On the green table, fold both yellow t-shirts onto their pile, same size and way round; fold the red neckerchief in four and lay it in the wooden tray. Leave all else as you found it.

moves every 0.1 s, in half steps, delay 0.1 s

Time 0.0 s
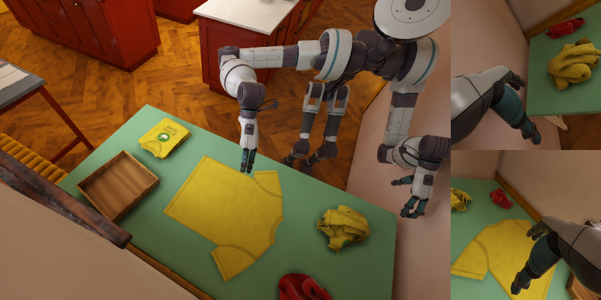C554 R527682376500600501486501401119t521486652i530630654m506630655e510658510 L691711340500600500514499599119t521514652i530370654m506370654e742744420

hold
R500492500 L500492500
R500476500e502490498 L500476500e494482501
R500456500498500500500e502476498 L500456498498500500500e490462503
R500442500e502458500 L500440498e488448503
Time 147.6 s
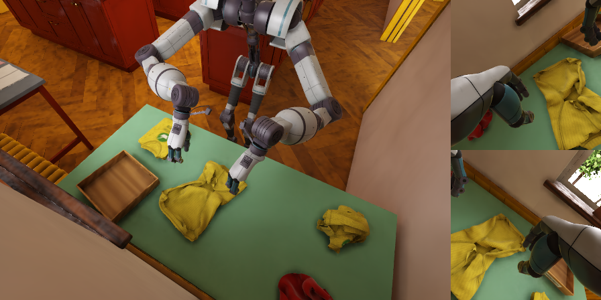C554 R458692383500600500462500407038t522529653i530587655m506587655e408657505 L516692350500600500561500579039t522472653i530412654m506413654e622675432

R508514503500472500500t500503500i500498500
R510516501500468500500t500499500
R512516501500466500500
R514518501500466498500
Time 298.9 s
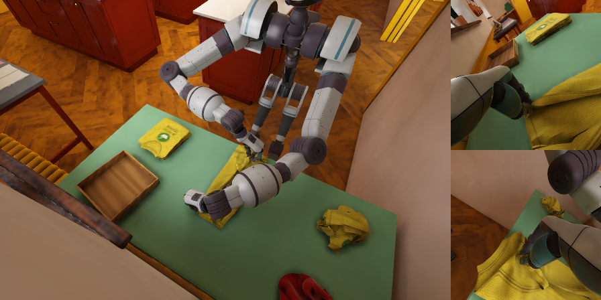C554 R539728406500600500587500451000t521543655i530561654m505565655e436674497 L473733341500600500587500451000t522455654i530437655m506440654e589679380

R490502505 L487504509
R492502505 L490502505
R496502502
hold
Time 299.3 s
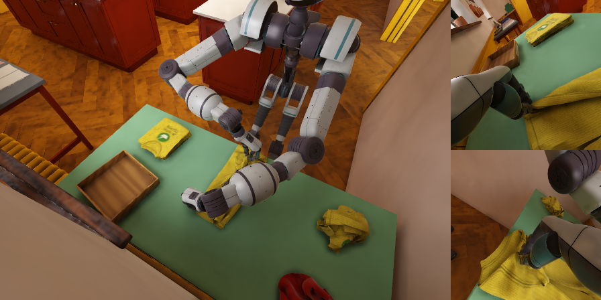C554 R537729407500600500587500451000t521543655i530561654m505565655e435673499 L471734342500600500587500451000t522455654i530437655m506440654e588679381

hold
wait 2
R502500498t502523493i500494498 L502500498i499512496m500503498
R504500498t501514495i500500499m501500498 L506498495t501491496i499504498m499496499
R508500495t501498498i500514501m501513500 L509498493t500505499i499488501m500487500
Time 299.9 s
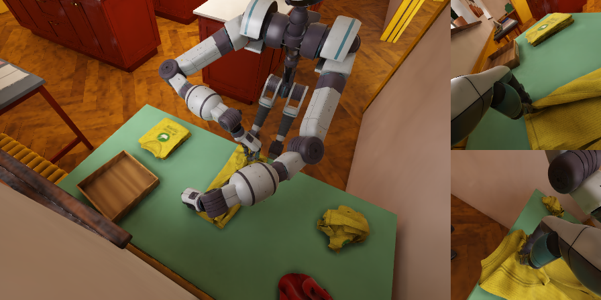C554 R537729407500600500587500451000t521543655i530562655m505565655e435674499 L471734342499600500587500451000t522455654i531438655m506440654e588679381

R512500495t500487499i500520500m501515499 L513496493t500515500i499479501m500471503
R513500493t500484499i500523499m500520500 L513498493t500517500i500476499m500478501
R511500493m500513500 L513496493t500513500m500486500
R509500493t500495500i500508500 L513498493t500505500i500493499
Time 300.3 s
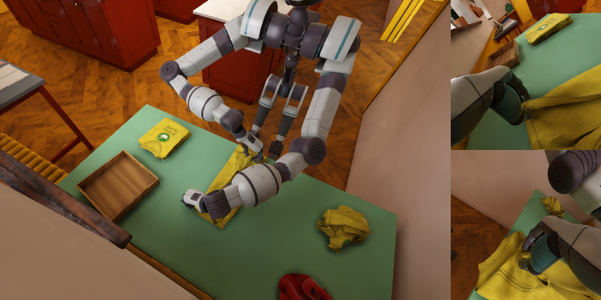C554 R540729406500600500587500451035t521530653i530585655m506585654e437674496 L473733340499600500587501451035t521470653i530415655m506415655e590680380

R512500495i500502500m500502500 L511498493500500498500
R513500493 L512498495
R513500493 L510498495
R513500493 L511500493
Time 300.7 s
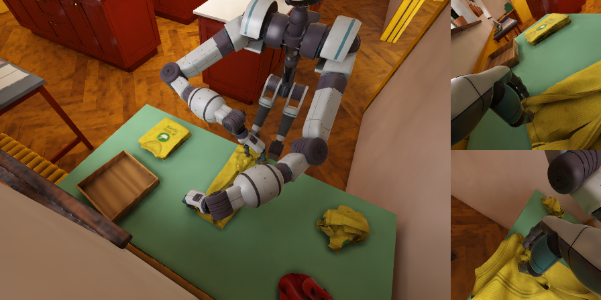C554 R542729404500600500587500451038t521529654i530587655m506587654e438675494 L476732339500600500587500451038t521471653i530413654m506413655e592680379

R513500493 L511500493
R515500491 L511498493
R515500491 L512498495
R517500490 L510498495e509494493
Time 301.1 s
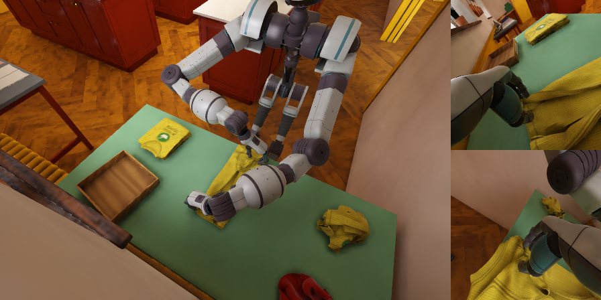C554 R545729403500600500587500451038t521529654i530587655m506587654e439677491 L478732338500600500587500451038t521471653i530413654m506413655e594680379

R515500491 L510500495
R515498491 L509498493
R515498493 L510500495
R515498493 L510498495
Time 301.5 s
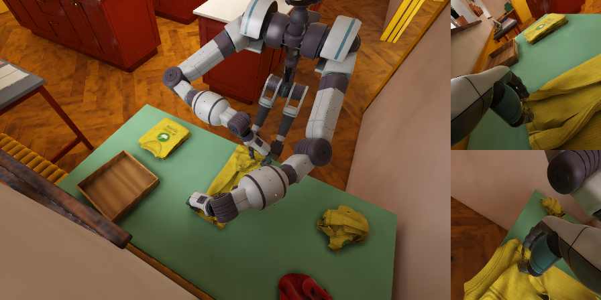C554 R548729401500600500587500451038t521529654i530587655m506587654e441677488 L480732337500600500587500451038t521471653i530413654m506413655e596679378

R513500493 L510500495
R511500493 L508500495
R509500493 L508500497
R508498495 L506498497
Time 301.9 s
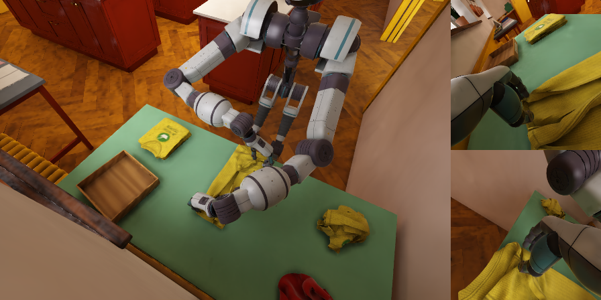C554 R551729399500600500587500451038t521529654i530587655m506587654e443678486 L482732336500600500587500451038t521471653i530413654m506413655e597679377

R506498497 L508498497
R506496497 L506494497
R506494497 L506494497
R504492498502502500500 L506492497
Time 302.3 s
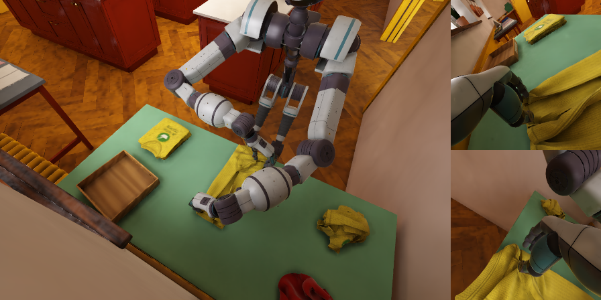C554 R552728399500600500587500451038t521529654i530587655m506587654e443678484 L483731335500600500587500451038t521471653i530413654m506413655e598680377

R504490498 L506490497
R504488498 L506488497
R504486498 L506488497
R504484498500502500500 L508486497
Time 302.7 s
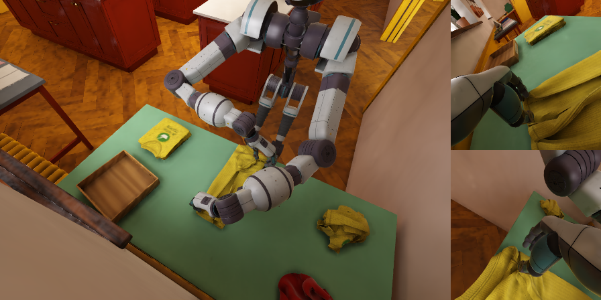C554 R553726398500600501587500450038t521529654i530587655m506587654e444678483 L484729335500600500587500451038t521471653i530413654m506413655e599679376

R504484498 L506484497
R504482498 L506482497
R502480500 L504482500
R502480500500502500500e495486492 L504480500
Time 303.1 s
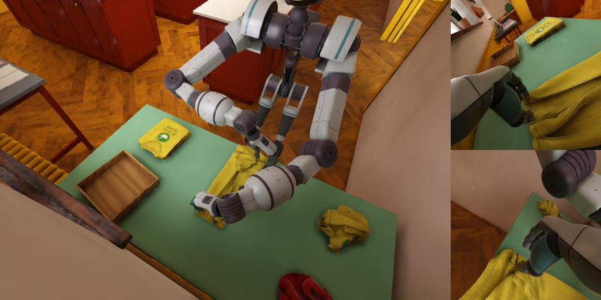C554 R553722398500600501586500449038t521529654i530587655m506587654e444676482 L485726334500600500587500451038t521471653i530413654m506413655e601678375

R502480500 L504480500
R502482500 L504484500
R500488500 L502488500
R500494500
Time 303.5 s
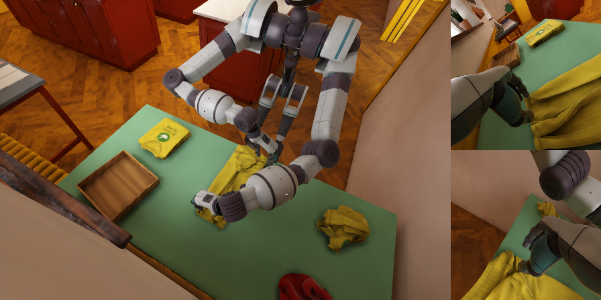C554 R553719398500600501586500448038t521529654i530587655m506587654e443674481 L486722335500600500587500451038t521471653i530413654m506413655e602677375

hold
hold
hold
R484494501500506500500 L506496497500494500500
R464490503498514500500 L511492493500488500500
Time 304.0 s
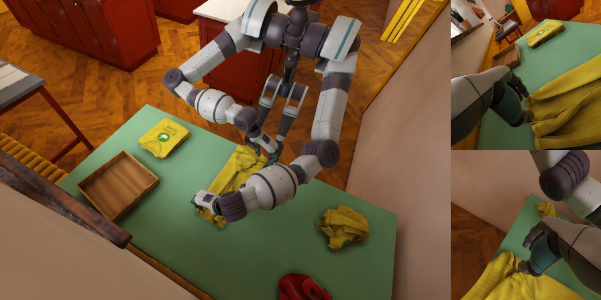C554 R553718398500600501585500447038t521529654i530587655m506587654e442674481 L486722334500600500588500452038t521471653i530413654m506413655e602677375

R438482505498522500500 L521486490500480500500
R424480509500528500500 L525482492500476500500
R416478509500530500500 L529482491500472500500
R418480507500530500500 L531482489500472502500
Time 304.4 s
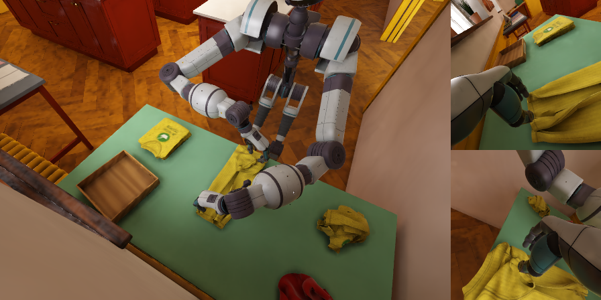C554 R539714399500600500574500433038t521529654i530587655m506587654e436671493 L491719332500600500594499466038t521471653i530413654m506413655e610679374

R424480505500530502500 L531484491500472502500
R428480502500530502500e474474550 L532484493500472502500e552504495
R432482502500530502500 L532484495500472500500
R434482500500530500500 L532482493500474500500
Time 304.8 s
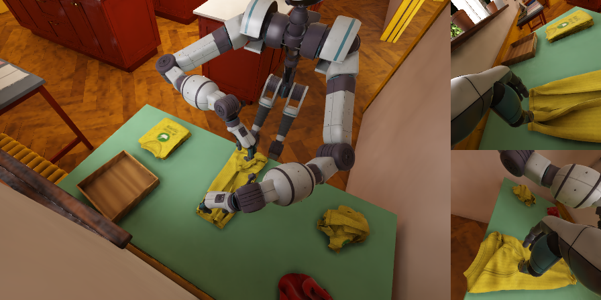C554 R524710400500600500559500419038t521529654i530587655m506587654e431666504 L497715331500600500599500485038t521471653i530413654m506413655e621681373

R440486499500532500500 L530488497502474500500
R442488497500532500500 L530488495502472500500
R447488495500530502500 L530488497500472500500
R451490492500528502500 L532488497500472500500
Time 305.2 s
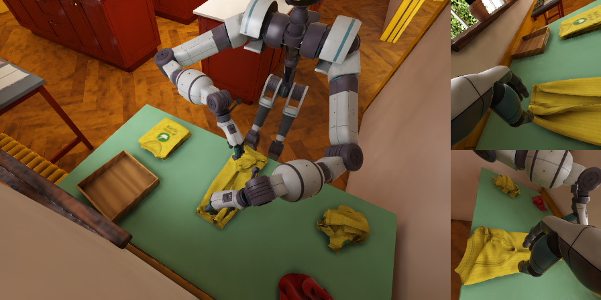C554 R512707399500600500540500408038t521529654i530587655m506587654e429664511 L503713330500600500600500504038t521471653i530413654m506413655e629682373

R459492492500528500500 L532490501500472500500
R459494492500528500500 L534490501500470500500
R461494491500526502500 L532490503500470500500
R461494489498526502500 L535490505500470500500
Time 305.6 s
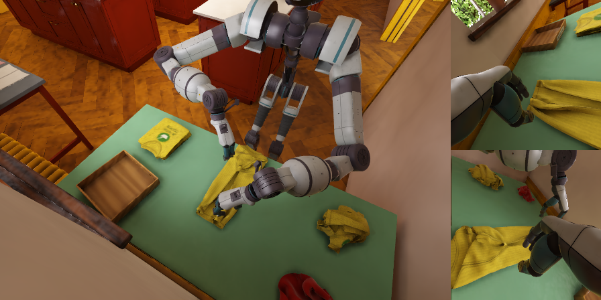C554 R504706398500600500522500402038t521529654i530587655m506587654e428664514 L510710330500600500597500525038t521471653i530413654m506413655e638684374

R463496489498526500500 L535490507500470500500
R465496489500526500500e498494502 L537490509500468500500
R469494489500526502500 L535492513500468500500
R471494487500526502500 L535494515500470500500
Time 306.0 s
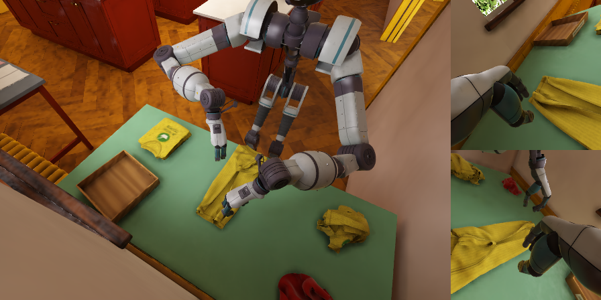C554 R497705396500600500504500400038t521529654i530587655m506587654e428663515 L517708332499600500589501545038t521471653i530413654m506413655e645686376

R475498486500526500500 L537494515500470500500
R477498486500526500500 L537494515500472500500
R485500487500520502500 L531494511500476498500
R491500489500516502500 L523496510500482498500
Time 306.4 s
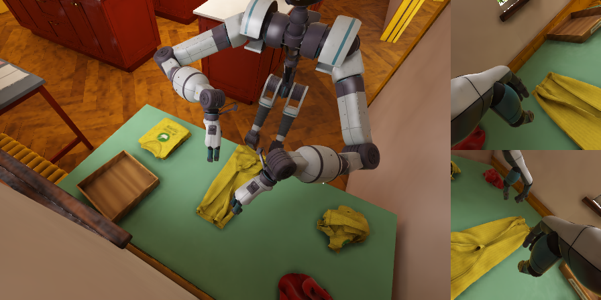C554 R492704393500600500487500401038t521529654i530587655m506587654e429665513 L524707335499600500579501562038t521471653i530413654m506413655e651688379

R495500494
hold
hold
hold
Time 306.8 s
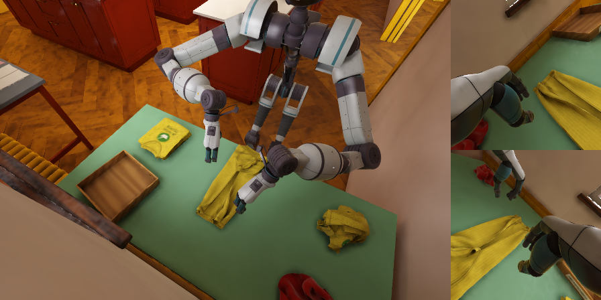C554 R491704392500600500483500401038t521529654i530587655m506587654e429665512 L525707335500600500576501565038t521471653i530413654m506413655e652688379

hold
B499499500
B496494500
L500500502 B491488500
L498498504500498500500 B485481500
